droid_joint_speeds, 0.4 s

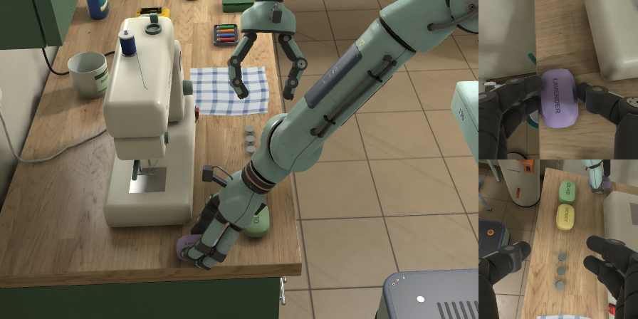R joints 20 34 24 93 -11 59 -24, 637 -132 156, 7 61 -79, 99 4 12, 74, tips 0 -49 177, 15 47 178, -15 47 178. L joints -35 56 -40 97 20 2 77, 781 162 27, 61 7 -79, -4 -99 -12, 44, tips 0 34 176, 15 -30 178, -15 -34 178. Torso joints 539. Camera 703 875 891, 0 -73 -68, -100 3 -3

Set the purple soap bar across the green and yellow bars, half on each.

[0.00, 0.00, 0.00, 0.00, 0.00, 0.00, 0.00, 0.52, 0.000, 0.000, 0.000, 0.000, 0.000, 0.000, 0.000, 0.000, 0.000, -0.03, -0.05, -0.02, 0.01, -0.03, 0.05, -0.03, 0.82, 0.000, 0.000, 0.000, 0.000, 0.000, 0.000, 0.000, 0.005, 0.000, 0.000]
